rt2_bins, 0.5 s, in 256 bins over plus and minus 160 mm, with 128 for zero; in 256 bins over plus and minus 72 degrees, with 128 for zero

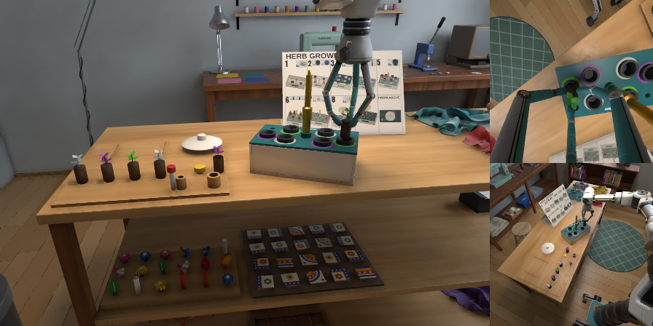R 487 -641 149, 0 0 -100, 91 41 0, 23, tips 0 -17 199, 15 9 199, -16 9 199. Base. Camera -301 -303 408, 91 -9 -41, -11 -99 -2

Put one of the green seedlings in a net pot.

0 128 128 104 128 127 128 244 128 128 128 128 128 128 128 128 128 128 128 128
